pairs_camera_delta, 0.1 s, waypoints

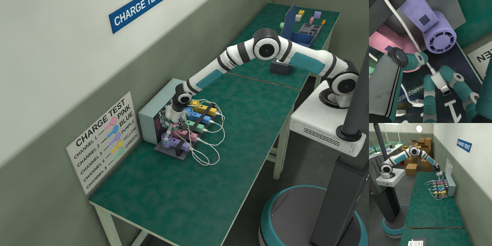R -71 15 1677, -27 59 76, -82 -56 14, 25, tips 0 -20 147, 113 -37 129, 14 16 147, -13 15 147, -113 -37 129. Base. Camera 1218, -7 -76 -65

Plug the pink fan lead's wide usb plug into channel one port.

position x=-6 y=-4 z=+9 rotation rx=+0.0 ry=+0.0 rz=+0.1 grip=-15 thumb thumb_x=+0 thumb_y=-1 thumb_z=+1 index index_x=+0 index_y=+0 index_z=+1 middle middle_x=-13 middle_y=-3 middle_z=-5 ring ring_x=+12 ring_y=-1 ring_z=-5 little little_x=+0 little_y=+0 little_z=+0 | base forward=+0 left=+0 turn_left=+0.0
